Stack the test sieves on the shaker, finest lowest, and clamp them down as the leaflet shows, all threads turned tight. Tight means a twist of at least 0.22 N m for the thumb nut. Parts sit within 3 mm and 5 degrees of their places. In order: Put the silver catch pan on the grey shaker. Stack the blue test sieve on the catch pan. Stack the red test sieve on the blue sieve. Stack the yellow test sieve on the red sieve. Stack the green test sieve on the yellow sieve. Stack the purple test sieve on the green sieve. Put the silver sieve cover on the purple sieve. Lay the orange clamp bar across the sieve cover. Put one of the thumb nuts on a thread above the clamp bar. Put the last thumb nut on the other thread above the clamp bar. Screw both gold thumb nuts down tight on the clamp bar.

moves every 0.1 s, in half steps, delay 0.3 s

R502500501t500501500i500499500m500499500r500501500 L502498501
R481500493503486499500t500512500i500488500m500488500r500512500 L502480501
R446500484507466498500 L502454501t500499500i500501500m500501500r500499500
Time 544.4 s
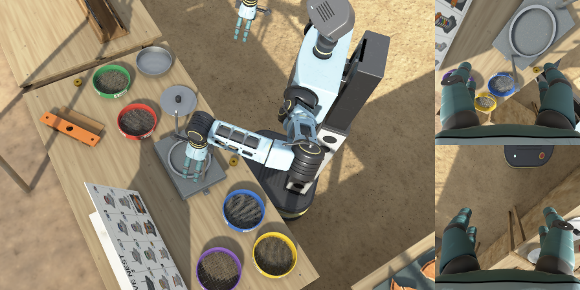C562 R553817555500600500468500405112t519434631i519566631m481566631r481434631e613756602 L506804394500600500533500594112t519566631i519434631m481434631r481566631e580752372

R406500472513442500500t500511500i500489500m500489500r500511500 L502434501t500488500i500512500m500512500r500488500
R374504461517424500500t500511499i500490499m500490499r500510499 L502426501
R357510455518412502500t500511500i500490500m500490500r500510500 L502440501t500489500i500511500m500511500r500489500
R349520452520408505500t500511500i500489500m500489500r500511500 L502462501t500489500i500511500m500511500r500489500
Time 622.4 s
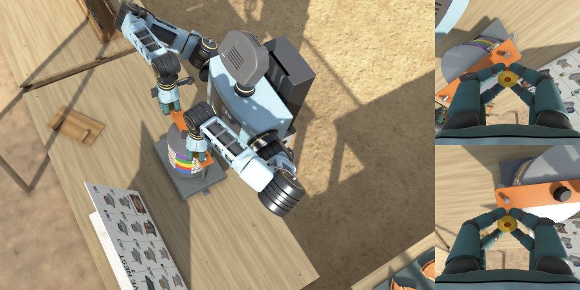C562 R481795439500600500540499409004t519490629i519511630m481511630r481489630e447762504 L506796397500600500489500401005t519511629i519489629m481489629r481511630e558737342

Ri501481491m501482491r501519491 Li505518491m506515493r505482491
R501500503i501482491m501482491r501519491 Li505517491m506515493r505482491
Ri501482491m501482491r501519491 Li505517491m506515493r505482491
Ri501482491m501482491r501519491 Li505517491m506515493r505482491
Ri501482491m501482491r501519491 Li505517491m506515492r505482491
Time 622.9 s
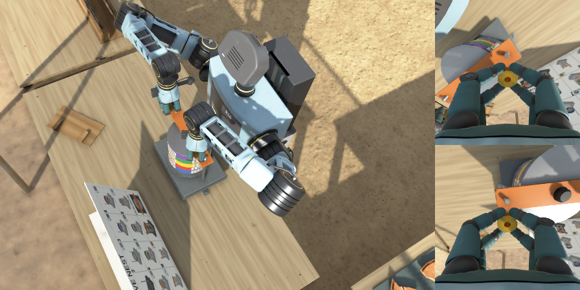C562 R481796439500600499540499409004t519490629i519510630m481511630r481489630e447762504 L506796397500600500489500401005t519511629i519489629m481489629r481511630e558737342

Ri501482491m501482491r501519491 Li505517491m506515492r505482491
R513500505500510500500i501482491m501482491r501519491 L513502501500470500500i505517491m506515493r505482491
R528504511502526501500i501482491m502482491r501519491 L532506500500422500500i505517491m506515493r505482491
R539506516502530501500i502482491m502482491r502519491 L544508500500410500500i505517491m506515493r505482491
R539508516502524501500i502482491m502482491r502519491 L547510499500432500500i505517491m506515493r505482491e545490505
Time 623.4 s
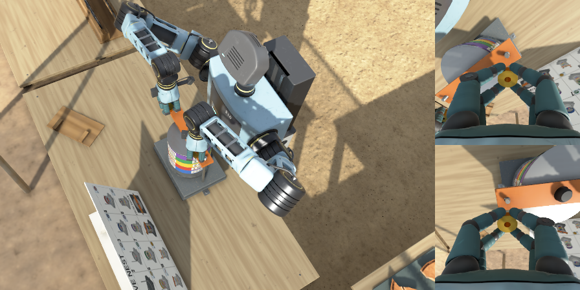C562 R481796439500600500540499408004t519490629i519511630m481511630r481489630e447762504 L506796397500600500489500401005t519511629i519489629m481489629r481511630e559737342

R532510512500512500500i502482491m502482491r502519491 L535510499i505517491m506515493r505482491e530496504
R517510507i502482491m502482491r502519491 L519512499i505517491m506515493r505482491
R507510504i502482491m502482491r502519491 L506510501i505517491m506515493r505482491
R501510503i502482491m502482491r502519491 L501510503i505517491m506515493r505482491
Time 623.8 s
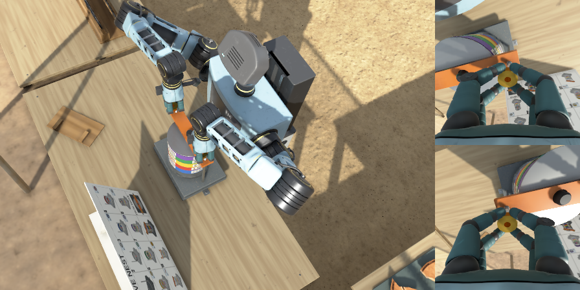C562 R486797441500600500527500404004t519490629i519511630m481511630r481489630e448760504 L512797397500600500529500404005t519511629i519489629m481489629r481511630e566736343

R500508500i502482491m502482491r502519491 L499508502i505517491m506515493r505482491
Ri502482491m502482491r502519491 L503506499i505517491m506515493r505482491
R504502498i502482491m502482491r502519491 L505502499i505517491m506515493r505482491
R507502500i502482491m502482491r502519491 L507502500i505517491m506515493r505482491
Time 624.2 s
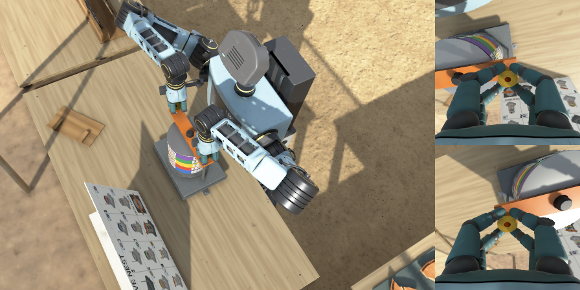C562 R487799442500600500526500404004t519490629i519511630m481511630r481489630e447761505 L513799397500600500532500405005t519511629i519489629m481489629r481511630e566736343

R506502501i502482491m502482491r502519491 Li505517491m506515493r505482491
R503500506i502482491m502482491r502519491 L502500504i505517491m506515493r505482491
R501500505i502482491m502482491r502519491 L501500505i505517491m506515493r505482491
R499500502i502482491m502482491r502519491 L499500502i505517491m506515493r505482491
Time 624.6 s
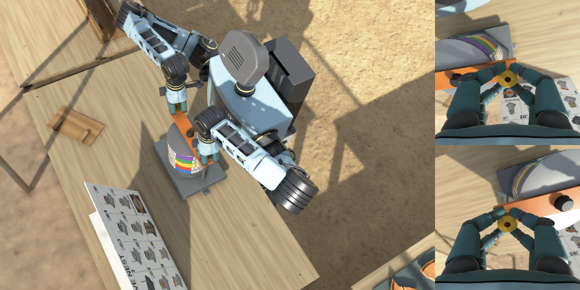C562 R487799441500600500526500404004t519490629i519510630m481511630r481489630e447761504 L513800397500600500532500405005t519511629i519489629m481489629r481511630e566736342

R500502500i502482491m502482491r502519491 L499502502i505517491m506515493r505482491
R502504501i502482491m502482491r502519491 L502504501i505517491m506515493r505482491
Ri502482491m502482491r502519491 Li505517491m506515493r505482491
Rt498510496i502482491m502482491r502519491 Li505517491m506515493r505482491
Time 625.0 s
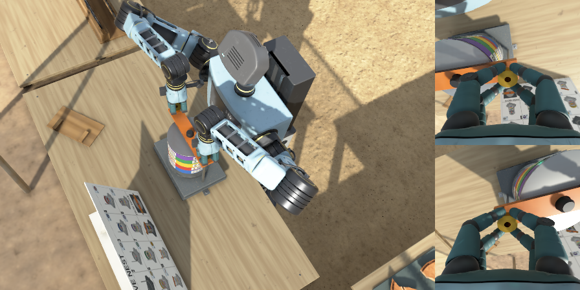C562 R487800442500600500526500404004t519490629i519510630m481511630r481489630e447761505 L513800397500600500532500405005t519511629i519489629m481489629r481511630e566736343

Ri502482491m502482491r502519491 Li505517491m506515493r505482491
Ri502482491m502482491r502519491 Li505517491m506515492r505482490
Ri502482491m502482491r502519491 Li505517491m506515492r505482490
Ri502482491m502482491r502519491 Li505517491m506515492r505482490
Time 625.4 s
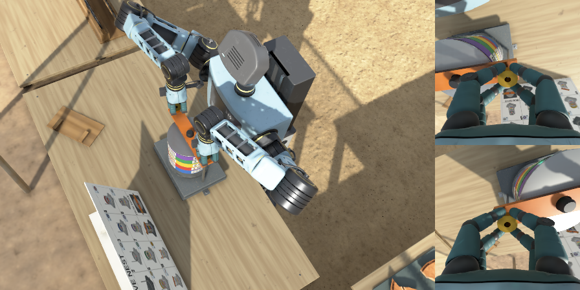C562 R487800442500600500526500404005t519490629i519510630m481511630r481489630e447761505 L513801397500600500532500405005t519511629i519490629m481489629r481511630e566736343

Ri502482491m502482491r502519491 Li505517491m506515493r505482491
R502502501i502482491m502482491r502519491 L502500501i505517491m506515493r505482491
R503504499i502482491m502482491r502519491 L502504501i505517491m506515493r505482491
R502504501500530500500i502482491m502482491r502519491e506490506 L502504501500530500500i505517491m506515493r505482491
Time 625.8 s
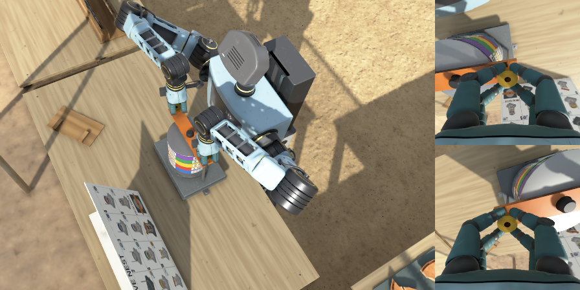C562 R487800442500600500526500404005t519490630i519510630m481511630r481489630e447761505 L513801397500600500532500405005t519511629i519490629m481489629r481511629e566736343

R502502501500578500500i502482491m502482491r502519491 L504504500500578500500i505517491m506515493r505482491
R502500501500620500500t499511495i502482491m502482490r502519490 L503500502500620500500i505517491m506515493r505482491
R502500501500644500500i502482491m502482490r502519490e521466519 L504500500500644500500i505517491m506515493r505482491
R502498501500654500500i502482491m502482491r502519491 L504500500500654500500i505517491m506515493r505482491
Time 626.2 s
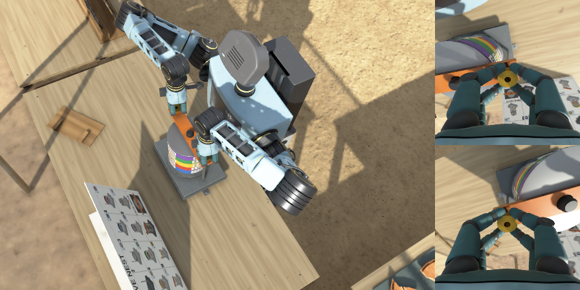C562 R487801442500600500513500401005t519490630i519510630m481511630r481489630e448760505 L513801397500600500519500402005t519511629i519490629m481489629r481511629e565737341

R503498502499658502500i502482491m502482491r502519491e528460520 L504502500500658500500i505517491m506515493r505482491e470536471
R503498502500660500500i502482491m502482491r502519491 L504500500500660500500i505517491m506515493r505482491
R503498502500660500500i502482491m502482491r502519491e529462519 L504500500502660501500i505517491m506515493r505482491
R503498502500660500500i502482491m502482491r502519491 L504502500502660501500i505517491m506515493r505482491
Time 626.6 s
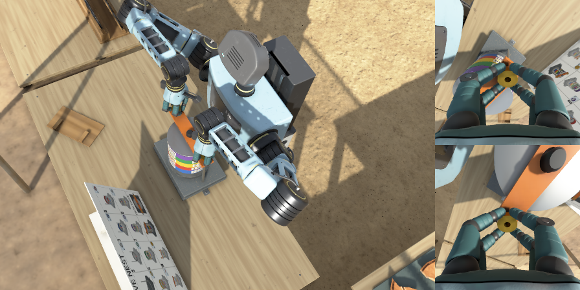C562 R487801442500600500437500422005t519490630i519510630m481511630r481489630e451755508 L513801397500600500442500419005t519511629i519490629m481489629r481511629e560743336

R503498502502660501500i502482491m502482491r502519491e530462515 L505500499502658501500i505517491m506515493r505482491e472536480
R504498500500660500500i502482491m502482491r502519491 L505500499499660502500i505517491m506515493r505482491
R504498500502658501500i502482491m502482491r502519491e533464514 L504500498499660502500i505517491m506515493r505482491
R504498500499658502500i502482491m502482491r502519491 L504502498499660502500i505517491m506515493r505482491
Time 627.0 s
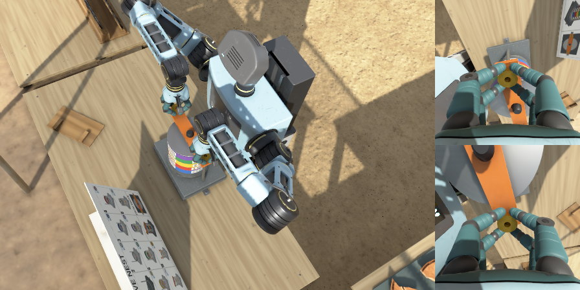C562 R487801442500600500400500499005t519490630i519510630m481511630r481489630e455749511 L513801397500600500400500492005t519511629i519490629m481489629r481511629e555749333

R504498500502660501500i502482491m502482491r502519490e539464513 L504502498500658500500i505517491m506515493r505482491e473536487
R504500500502660501500i502482491m502482491r502519490 L504500498500658500500i505517491m506515493r505482491
R503498499500660500500i502482491m502482491r502519490e530472508 L503500499500660500500i505517491m506515493r505482491
R503498499500660500500i502482491m502482491r502519490e519482506 L503502499500660500500i505517491m506515493r505482491
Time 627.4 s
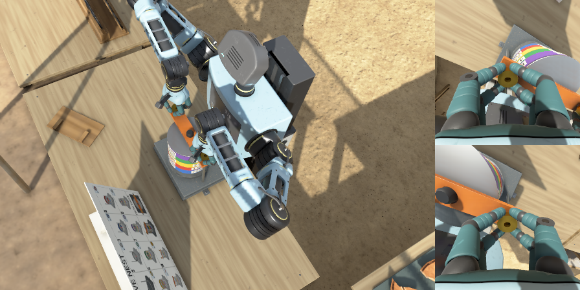C562 R487801442500600500434500576005t519490629i519510630m481511630r481489630e461744513 L513801397500600500430500571005t519511629i519490629m481490629r481512629e550754330

R503498499502660501500i502482491m502482491r502519491e512488502 L503502499500660500500i505517491m506515493r505482491
R503498499502658501500i502482491m502482491r502519491e504496500 L501502498500660500500i505517491m506515493r505482491
R503498499502658501500i502482491m502482491r502519491e501500498 L503500499500660500500i505517491m506515493r505482491
R503500499500660500500i502482491m502482491r502519490e498502499 L503502499501660498500i505517491m506515493r505482491
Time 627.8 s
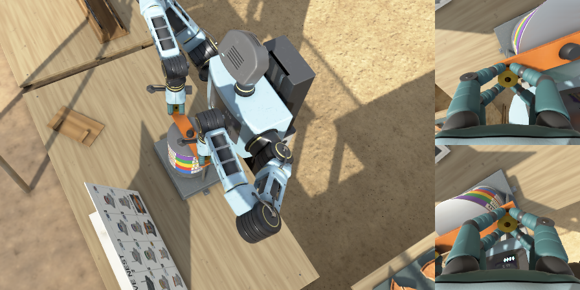C562 R487801442501600500516500599004t519490629i519510630m481511630r481489630e465740515 L513801397500600500510500600005t519511629i519490629m481490629r481512629e546760329

R503500499500660500500i502482491m502482491r502519490e498500499 L503502499501658498500i505517491m506515493r505482491
R503498499500660500500i502482491m502482491r502519490e498502499 L503502499500658500500i505517491m506515493r505482491e482524499
R503498499500660500500t499510496i502483492m502483492r502518491e498500499 L503502499502660501500i503516492m503514494r503482492e491518499
R503500499500660500500t499505498i501492496m501492496r501509496e503498499 L503502499502660501500t499496498i503508496m503507497r503491496e496506500
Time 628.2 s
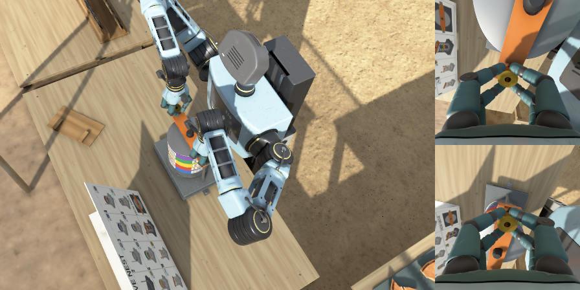C562 R487801442500600499586500551004t519490629i519510630m481511630r481489630e465740515 L513801397500600500583500556005t519511629i519490629m481490629r481511629e541766329

R503500499500660500500t500499500i500501500m500501500r500499500 L503502499500660500500t500501500i500499500m500499500r500501500e498504499
R503500499501630498500t500498500i500502500m500502500r500498500 L503502499500628500500t500502500i500498500m500498500r500502500
R503500499501582498500t500496500i500504500m500504500r500496500 L503502499500582500500t500504500i500497500m500496500r500504500
Rt500492500i500508500m500507500r500493500 Lt499507501i500494501m500493501r500506501
